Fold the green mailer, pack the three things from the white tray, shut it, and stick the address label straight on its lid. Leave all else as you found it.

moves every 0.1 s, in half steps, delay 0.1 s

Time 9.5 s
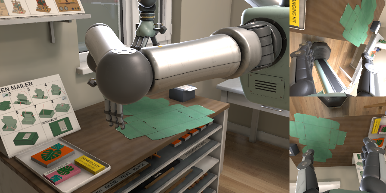C520 R501562541500600500435500424126t500425645i523574647m500574647r477574647e577481548 L481591482524581554540441570126t500576645i523426647m500426647r477426647e490535374

L518486545498508504500e474480546
L515486539498506504500e476480539
L512486535497506505500e479476539
L509488529495506507500e481478540
L508488525497506508500e486478533
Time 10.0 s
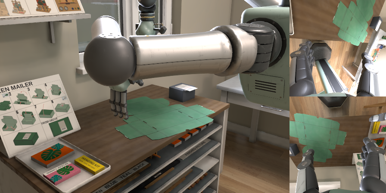C520 R501562541500600500435500424126t500425645i523574647m500574647r477574647e577481548 L485588494525583550547444568126t500576645i523426647m500426647r477426647e483529386

L506490519497504508500e490478532
L503490516495502507500e491478529
L503492513497502505500e493478519
L503494510498502504500e496482517
L502494506498502504500
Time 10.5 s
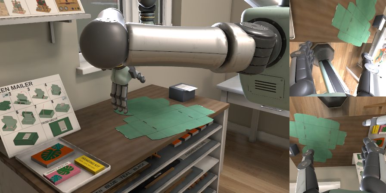C520 R501562541500600500435500424126t500425645i523574647m500574647r477574647e577481548 L486586500521586546553450569126t500576645i523426647m500426647r477426647e481523393

L501496504
L503496503498500501500
hold
hold
hold
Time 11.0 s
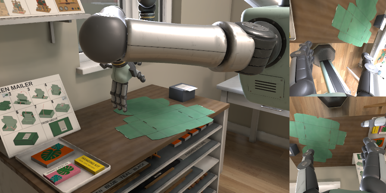C520 R501562541500600500435500424126t500425645i523574647m500574647r477574647e577481548 L485585501520587545554452569126t500576645i523426647m500426647r477426647e480521395

hold
hold
L506496500
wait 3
R517518523500502503500t500503500i500497500m500497500r500497500 L500510524501502504500t500497500i500503500m500503500r500503500
R530540548500504506500t500505500i500495500m500495500r500495500 L496524551502504506500t500493500i500507500m500507500r500507500
R543558574498506507500 L494536576501504507500t500490500i500510500m500510500r500510500
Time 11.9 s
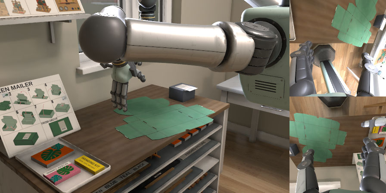C520 R502563542499600501435500424126t500425645i523573647m500573647r477573647e578481550 L485586502519587545555452568126t500575645i523427647m500427647r477427647e479521397

R549568587498508510500t500504500i500496500m500496500r500496500 L492542589501504510500t500489500i500510500m500510500r500510500
R551572590498508510500t500503500i500496500m500496500r500496500e554534585 L490546593502506511500t500490500i500510500m500510500r500510500e484504592
R553570586499508508500t500503500i500496500m500496500r500496500e554534572 L489546591503506513500t500492500i500510500m500510500r500510500
R553572586501508510500t500503500e554540569 L489546591503506513500t500494500i500511500m500511500r500511500
R551572588501508510500t500501500i500499500m500499500r500499500e556544565 L490546593503506513500t500494500i500511500m500511500r500511500
